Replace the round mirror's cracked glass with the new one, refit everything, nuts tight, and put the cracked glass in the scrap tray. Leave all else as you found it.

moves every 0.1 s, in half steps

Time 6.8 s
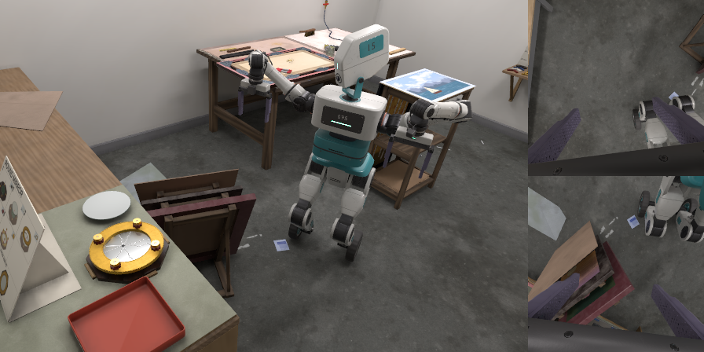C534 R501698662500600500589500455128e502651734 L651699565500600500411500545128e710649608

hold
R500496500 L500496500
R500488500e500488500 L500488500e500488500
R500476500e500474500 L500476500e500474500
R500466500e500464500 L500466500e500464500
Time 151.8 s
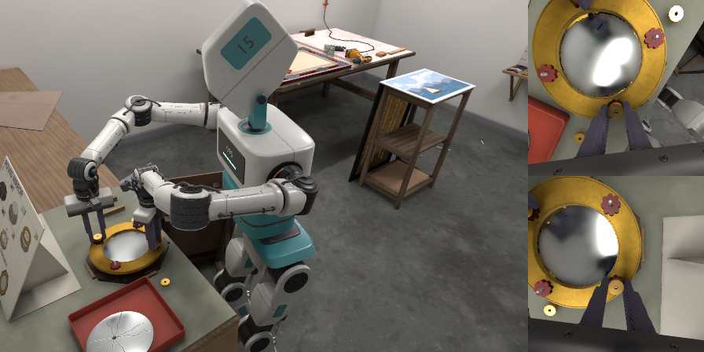C534 R381724476500600500408500462025e403642547 L427724472500600500534500594025e468634414

R500500500501614498500 L500500500499614498500e499512498
R500500500501614498500 L500500500500614500500
R500500500500614500500 L500500500500614500500e501508496
R500500500500614500500e502488499 L500500500500614500500
R500500500498614499500 L500500500500614500500
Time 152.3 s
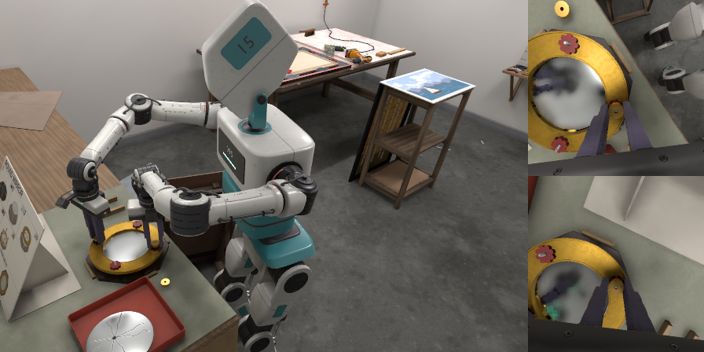C534 R381724476500600500423500564025e403640546 L427724473500600499599500513025e468637413

R500500500498614499500 L500500500501614498500
R500500500500614500500 L500500500501614498500e501508496
R500500500500614500500 L500500500500614500500
R500500500500614500500e504484493 L500500500500614500500
R500500500500614500500 L500500500501614498500
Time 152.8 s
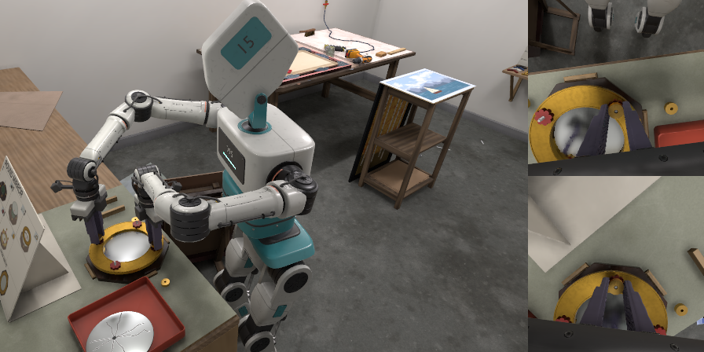C534 R381724476500600500522500598025e404637545 L427724472500600500558500418025e468640412

R500500500498614499500 L500500500499614498500e500502500
R500500500498614499500 L500500500498614499500
R500500500500614500500 L500500500500614500500
R500500500500606500512 L500500500501606498512e501504498
R500500500500566500500 L500500500500566500500
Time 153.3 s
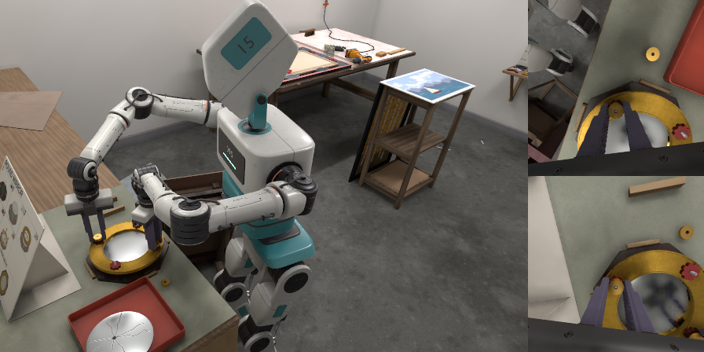C534 R381724476500600500594500533025e405634544 L427724472500600500461500408025e468642411

L500500500500522500500
hold
R500500500500500500500
hold
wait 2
R500500500500452500500 L500500500500452500500
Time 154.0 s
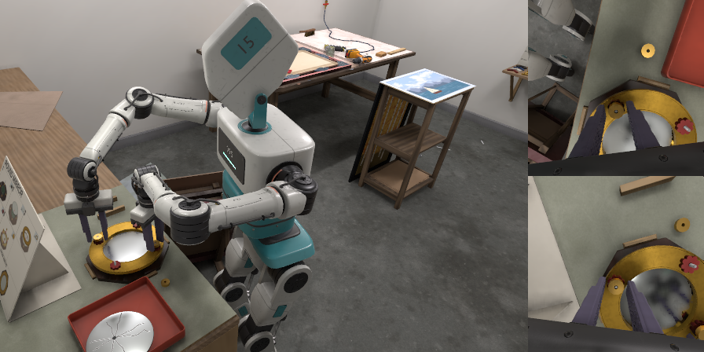C534 R381724476500600500596500529037e405633544 L427724472500600500457500410037e468642411

R500500500500402500500 L500500500500404500500
R500500500500386500500 L500500500500388500500e499494502
R500500500500388500500 L500500500499386502500
R500500500500388500500 L500500500499386502500e499488504
R500500500499386502500 L500500500500386500500
